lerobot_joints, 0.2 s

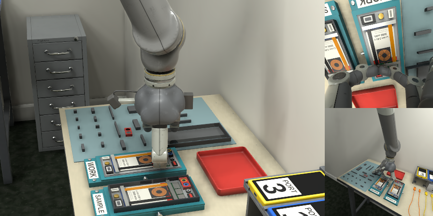R joints 43 63 6 90 -16 31 -106, 517 -355 29, 3 1 -100, 43 90 2, 0, tips 0 -12 158, 30 121 160, 0 8 160, -30 121 160. Torso joints 913. Base. Camera 130 -1182 590, 38 81 -44, 91 -42 1
{"j1.pos": 42.8, "j2.pos": 62.9, "j3.pos": 5.7, "j4.pos": 90.3, "j5.pos": -15.5, "j6.pos": 30.7, "j7.pos": -105.7, "grip.pos": 0, "thumb_x.pos": 0.0, "thumb_y.pos": -12.2, "thumb_z.pos": 157.9, "index_x.pos": 30.3, "index_y.pos": 120.9, "index_z.pos": 160.3, "middle_x.pos": 0.0, "middle_y.pos": 8.3, "middle_z.pos": 160.4, "ring_x.pos": -30.3, "ring_y.pos": 121.0, "ring_z.pos": 160.2, "t1.pos": 912.8, "forward.pos": 0.0, "left.pos": 0.0, "turn_left.pos": 0.0}

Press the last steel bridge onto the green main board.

{"j1.pos": 43.7, "j2.pos": 63.0, "j3.pos": 7.0, "j4.pos": 90.3, "j5.pos": -15.5, "j6.pos": 32.1, "j7.pos": -113.5, "grip.pos": 0, "thumb_x.pos": 0.0, "thumb_y.pos": -11.2, "thumb_z.pos": 157.6, "index_x.pos": 30.3, "index_y.pos": 121.1, "index_z.pos": 160.0, "middle_x.pos": 0.0, "middle_y.pos": 6.6, "middle_z.pos": 159.1, "ring_x.pos": -30.3, "ring_y.pos": 120.6, "ring_z.pos": 159.7, "t1.pos": 912.5, "forward.pos": 0.0, "left.pos": 0.0, "turn_left.pos": 0.0}
